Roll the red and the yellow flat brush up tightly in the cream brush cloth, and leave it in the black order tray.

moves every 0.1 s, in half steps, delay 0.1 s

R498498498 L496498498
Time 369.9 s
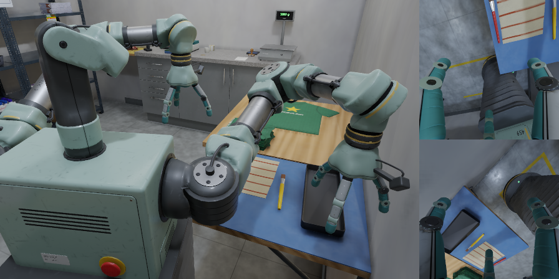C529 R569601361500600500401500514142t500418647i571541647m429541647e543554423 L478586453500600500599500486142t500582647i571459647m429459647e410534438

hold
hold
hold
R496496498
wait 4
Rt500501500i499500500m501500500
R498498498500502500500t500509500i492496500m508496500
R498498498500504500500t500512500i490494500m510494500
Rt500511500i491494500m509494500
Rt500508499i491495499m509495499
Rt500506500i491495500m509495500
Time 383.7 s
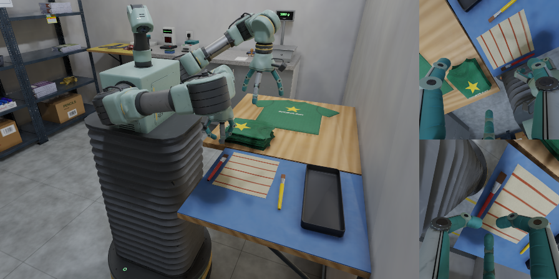C529 R509626478500600500592500460028t500478633i519511632m481511632e498557410 L548586498500600500462500407142t500582647i571459647m429459647e540535567

R498526500 L544498624
R498542498 L542496620
R496558498 L539498610
R496566498 L526498574
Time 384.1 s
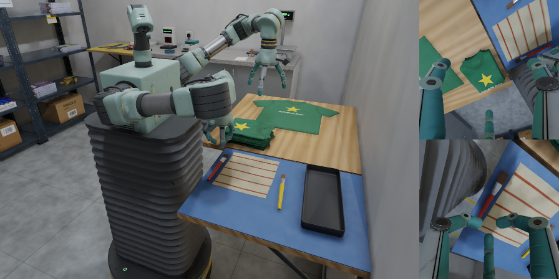C529 R509632478500600500592500460028t500478633i519511632m481511632e499560410 L556586519500600499462499407142t500582647i571459647m429459647e536538586

R498562500 L511498537
R498544498
R496524498
R496508498
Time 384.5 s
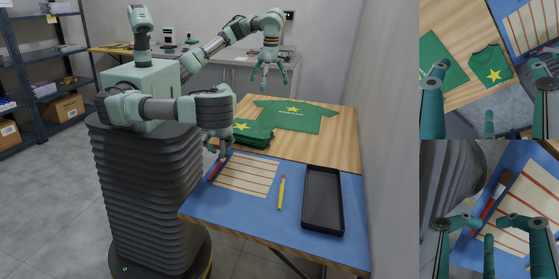C529 R509643478500600500592500460028t500478633i519511632m481511632e501568410 L560586529500600500462500407142t500582647i571459647m429459647e533539593

R496502500
hold
hold
hold
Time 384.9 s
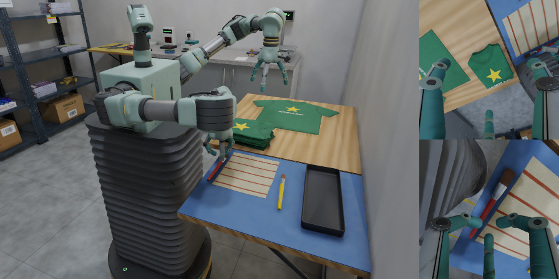C529 R509644478500600500592500460028t500478633i519511632m481511632e501569410 L559586529500600500462500407142t500582647i571459647m429459647e533539593

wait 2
L496496498
R496498498 L494494498
R496498496
L494494498
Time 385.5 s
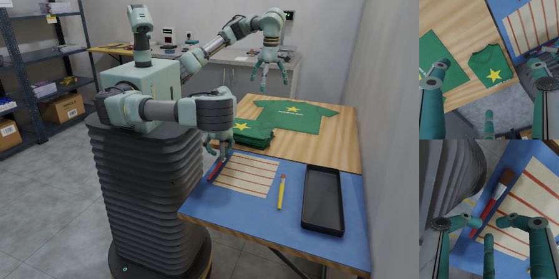C529 R509644478500600500592500460028t500478633i519511632m481511632e501569410 L559586529500600500462500407142t500582647i571459647m429459647e533539593

hold
hold
hold
R494528499
R490556501
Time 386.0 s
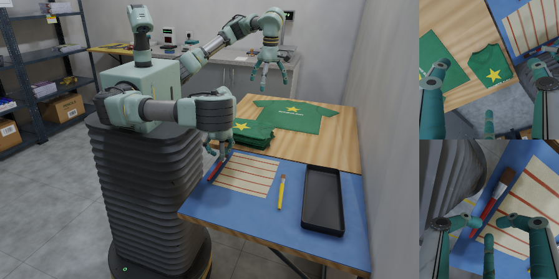C529 R509644477500600500592500460028t500478633i519511632m481511632e501569410 L559585529500600500462500407142t500582647i571459647m429459647e533539593

R490568501
R494558499
R498544500
R496534500
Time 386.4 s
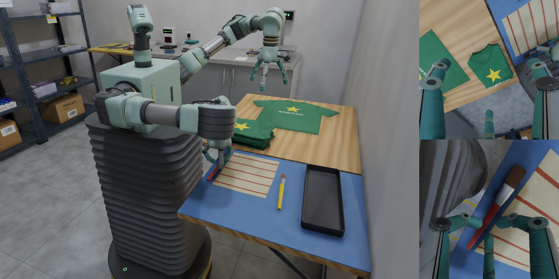C529 R508654478500600500592500460028t500478633i519511632m481511632e502576411 L559585529500600500462500407142t500582647i571459647m429459647e533539593

R496520500
hold
hold
R498500498
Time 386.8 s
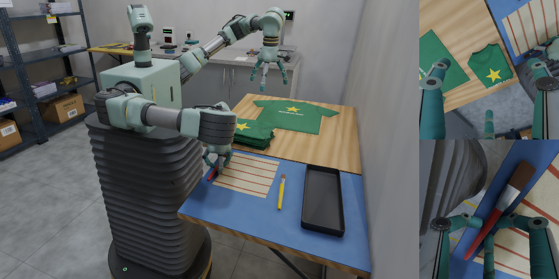C529 R508659478500600500592500460028t500479632i519511632m481511632e502579411 L559585529500600500462500407142t500582647i571459647m429459647e533539593

Rt500499500
hold
R498504498
R498506498i500501501m500501501
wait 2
Rt500499501
hold
Rt500499502
Ri500502502m500502502
R498502498
R498500498t500503501i497499501m503499501
Rt500504501i496498501m504498501
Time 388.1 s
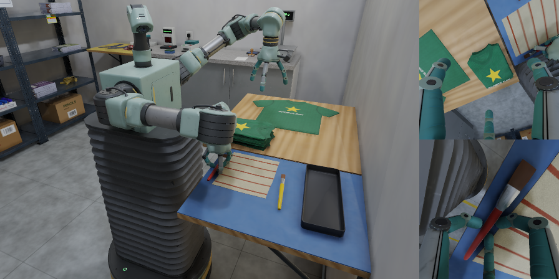C529 R508659478500600500592500460027t500478632i519511632m481511632e502579411 L559585529500600500462500407142t500582647i571459647m429459647e533539593

Rt500505500m504498500
R498500500t500504500i496497500m504497500
Rt500498500i496497500m500499500
Rt500500499i499499499m501499499
Rt500502498i497498497m503498497
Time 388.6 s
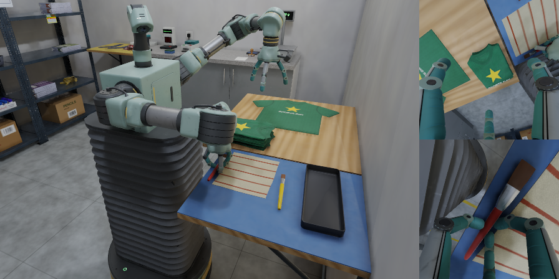C529 R508659478500600500592500460019t500482633i514509633m485509633e502579411 L559585529500600500462500407142t500582647i571459647m429459647e533539593

Rt500504498m504498498
Rm503497498
Ri499498499
Ri498498499m502498499
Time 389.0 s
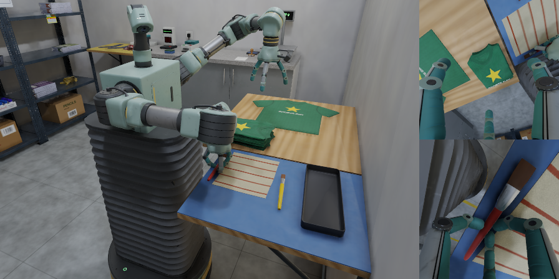C529 R508659478500600500592500460016t500482632i512508631m488508631e502579411 L559585529500600500462500407142t500582647i571459647m429459647e533539593

hold
Rt500503499
hold
hold
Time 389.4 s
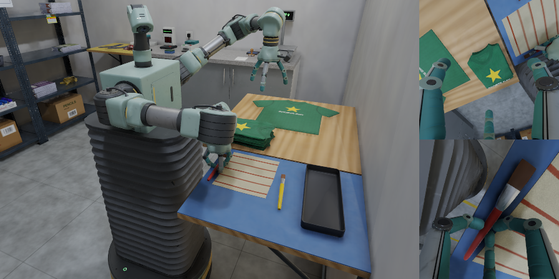C529 R508659478500600500592500460015t500482632i512508631m488508631e502579411 L559585529500600500462500407142t500582647i571459647m429459647e533539593

R498490498
R498478498
R496462500
R498452500e495474492
R521452492e493472491
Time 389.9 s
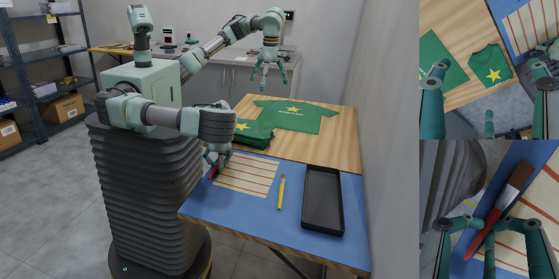C529 R508656478500600500592500460015t500482632i511508631m488508631e502577411 L559585529500600500462500407142t500582647i571459647m429459647e533539593

R550462482e491476487
R581476471e491484485
R599490464e495492492
R612498459
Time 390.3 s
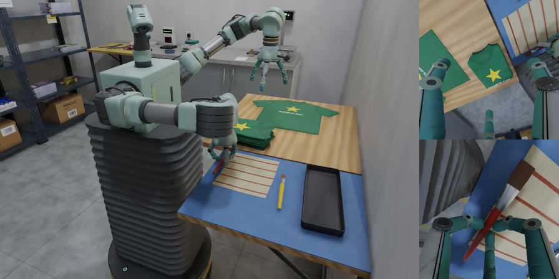C529 R515649475500600500592500460015t500482632i511508631m488508631e501573409 L559585529500600500462500407142t500582647i571459647m429459647e533539593

R614502457500502498500
R610502459
R600502462
R577500472
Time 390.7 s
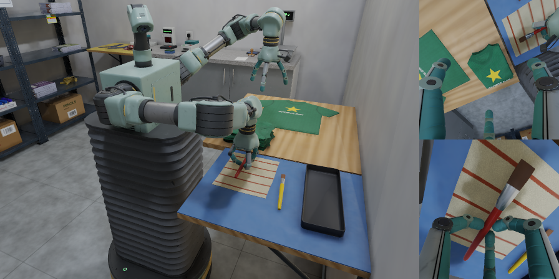C529 R535650468500600500591500459015t500482632i511508631m488508631e501572409 L559585529500600500462500407142t500582647i571459647m429459647e533539593

R550500482
R525498490
R508498495
hold
